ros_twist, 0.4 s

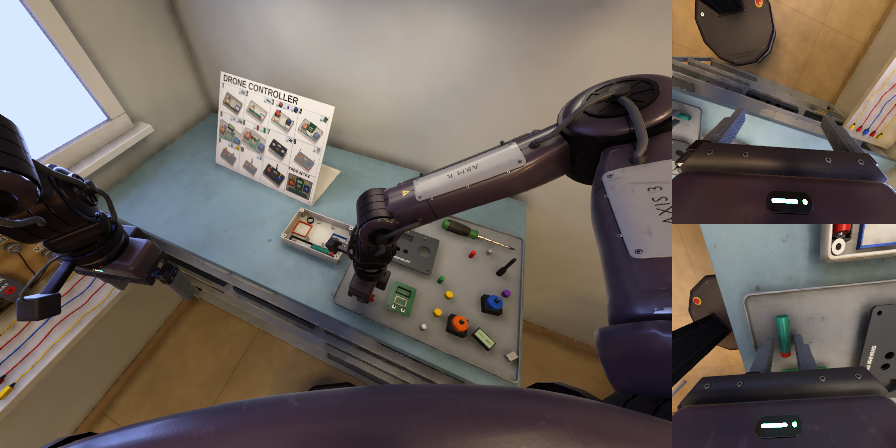R 379 -98 31, 0 0 -100, 87 -50 0, 29. L 337 280 232, 0 0 -100, 24 97 0, 110. Base. Head -5 53. Camera 129 -5 648, 60 -6 -80, -9 -100 0

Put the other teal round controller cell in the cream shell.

right_twist: {linear: {x: 0.001, y: 0.000, z: -0.021}, angular: {x: 0.00, y: 0.00, z: 0.00}}
right_gripper: {position: 0.029}
left_twist: {linear: {x: 0.001, y: 0.000, z: 0.000}, angular: {x: 0.00, y: 0.00, z: 0.00}}
left_gripper: {position: 0.110}
cmd_vel: {linear: {x: 0.000, y: 0.000}, angular: {z: 0.000}}
head: {pan: 0.00, tilt: 0.00}
